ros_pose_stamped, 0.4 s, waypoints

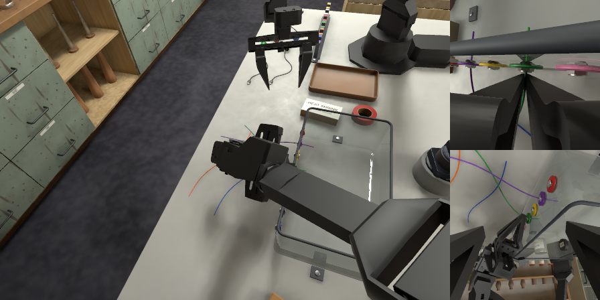R 363 -97 156, -16 64 -75, -98 -21 3, 66. L 340 58 51, -45 -49 -74, 9 81 -59, 1. Camera 360 410 561, 19 -58 -79, -98 -21 -8
right_pose: {position: {x: 0.3631, y: -0.0969, z: 0.1556}, orientation: {x: -0.724, y: 0.592, z: 0.285, w: 0.210}}
right_gripper: {position: 0.0660}
left_pose: {position: {x: 0.3396, y: 0.0578, z: 0.0515}, orientation: {x: -0.113, y: -0.927, z: 0.291, w: 0.208}}
left_gripper: {position: 0.0013}

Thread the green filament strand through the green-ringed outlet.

right_pose: {position: {x: 0.3628, y: -0.0971, z: 0.1555}, orientation: {x: -0.724, y: 0.592, z: 0.285, w: 0.210}}
left_pose: {position: {x: 0.3385, y: 0.0581, z: 0.0514}, orientation: {x: -0.112, y: -0.927, z: 0.291, w: 0.208}}
left_gripper: {position: 0.0163}
